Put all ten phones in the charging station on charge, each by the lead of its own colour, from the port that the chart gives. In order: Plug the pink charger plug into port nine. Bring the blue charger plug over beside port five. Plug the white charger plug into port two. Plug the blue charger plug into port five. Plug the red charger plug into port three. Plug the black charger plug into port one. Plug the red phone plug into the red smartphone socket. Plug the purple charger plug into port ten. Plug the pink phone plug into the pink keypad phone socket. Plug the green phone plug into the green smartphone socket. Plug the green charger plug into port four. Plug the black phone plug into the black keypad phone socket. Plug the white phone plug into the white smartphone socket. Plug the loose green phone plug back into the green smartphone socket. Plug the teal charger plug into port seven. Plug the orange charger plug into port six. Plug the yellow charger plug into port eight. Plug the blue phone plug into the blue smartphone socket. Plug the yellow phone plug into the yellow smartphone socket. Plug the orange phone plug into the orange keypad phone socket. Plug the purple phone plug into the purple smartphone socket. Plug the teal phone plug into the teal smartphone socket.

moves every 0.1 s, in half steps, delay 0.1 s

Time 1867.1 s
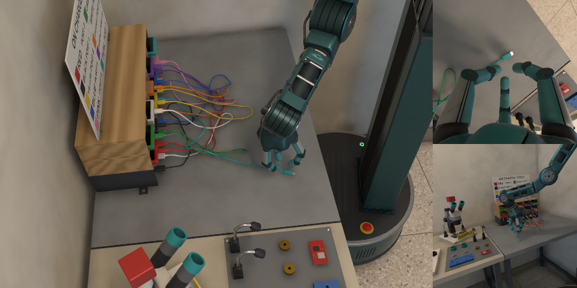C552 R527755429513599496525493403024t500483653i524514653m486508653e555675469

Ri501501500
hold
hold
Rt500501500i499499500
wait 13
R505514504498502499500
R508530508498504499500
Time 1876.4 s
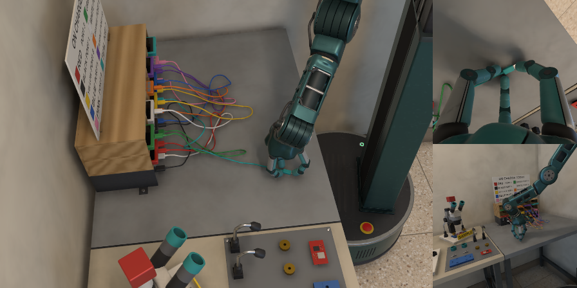C552 R529766432503600498521498402024t500484653i526515652m487508653e557675466

Ri499500500
Rt500501500
Rt500498499
Rt500496499
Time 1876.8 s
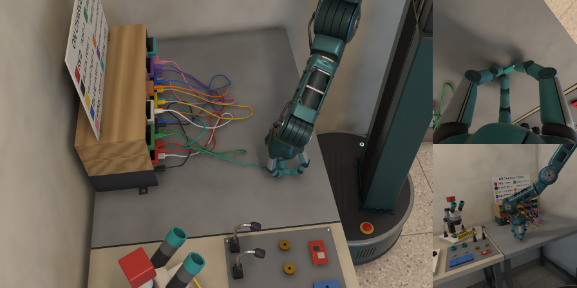C552 R529766432503600498521498402022t500486653i525514652m487508653e557675466

Rt500497498i501500500
Rt500496498
Rt500497499m498501500
Rt500500501
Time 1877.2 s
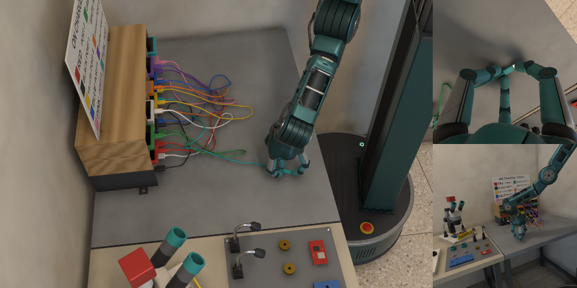C552 R529766432503600498521497402025t500482651i525515652m487507652e557675466

Rt500502502i501500501m497502501
R500502500501500502500
R501502498502500507500t500503501
Rt500503501i499499500m500500501
